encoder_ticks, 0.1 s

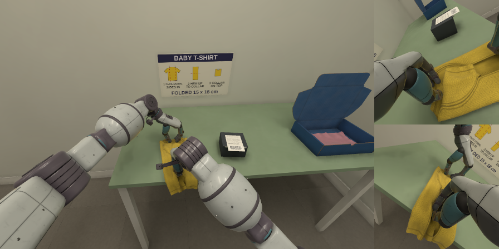R joints 56 16 -36 113 11 -92 34, 702 -11 800, 0 1 -100, 99 13 0, 1, tips 23 50 150, 30 68 152, 6 74 153. L joints 94 14 -58 48 85 -70 -56, 923 8 802, -1 1 -100, -21 98 1, 18, tips 21 -39 153, 30 -77 154, 6 -77 155. Torso joints 413. Base. Head -5 35. Camera 232 -8 1382, 82 -7 -57, -9 -100 0
2688,2235,1636,3329,2173,1004,2432,1,23,50,150,30,68,152,6,74,153,3122,2206,1392,2594,3018,1256,1407,18,21,-39,153,30,-77,154,6,-77,155,413,0,0,2048,1991,2445

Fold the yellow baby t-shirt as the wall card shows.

2685,2221,1631,3325,2143,990,2459,5,22,46,152,30,70,153,6,75,154,3130,2183,1394,2556,3027,1240,1361,19,21,-39,153,30,-79,156,6,-77,155,413,0,0,2048,1990,2445
